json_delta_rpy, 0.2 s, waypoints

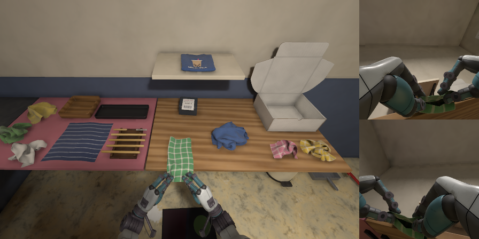R 531 -33 776, 76 65 -4, 4 3 100, 0, tips 22 44 154, 30 63 155, 6 65 155. L 531 50 776, 77 -63 -5, -3 5 -100, 0, tips 21 -46 154, 30 -64 155, 6 -62 155. Base. Head 0 43. Camera 164 0 1505, 73 0 -68, 0 -100 0

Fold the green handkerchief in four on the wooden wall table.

{"right": {"position": {"x": -0.1, "y": 0.0, "z": -2.0}, "thumb": {"thumb_x": 0.0, "thumb_y": 6.6, "thumb_z": -0.5}, "index": {"index_x": -0.1, "index_y": -1.2, "index_z": -0.2}, "middle": {"middle_x": 0.0, "middle_y": -3.5, "middle_z": 0.0}}, "left": {"position": {"x": 0.5, "y": 0.0, "z": -1.6}, "rotation": {"roll": 0.0, "pitch": 0.1, "yaw": 0.0}, "thumb": {"thumb_x": 0.0, "thumb_y": -4.7, "thumb_z": -0.3}, "index": {"index_x": -0.1, "index_y": 2.8, "index_z": -1.0}, "middle": {"middle_x": 0.0, "middle_y": 0.8, "middle_z": -0.6}}, "head": {"pan": -0.1, "tilt": 0.0}}
